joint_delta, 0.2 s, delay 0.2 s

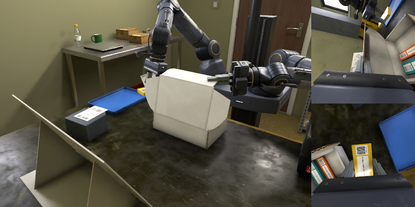R joints 14 37 33 87 -52 64 53, 559 -203 131, 20 -7 -98, -30 -95 1, 54. L joints 57 74 89 106 -63 16 -107, 577 85 232, 58 -81 -9, -16 0 -99, 2. Torso joints 539. Base. Camera 1314 443 515, -70 -58 -42, -63 77 -1

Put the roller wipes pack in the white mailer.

R404575534486469507471494 L436343489325666775717528 T501 B500500500
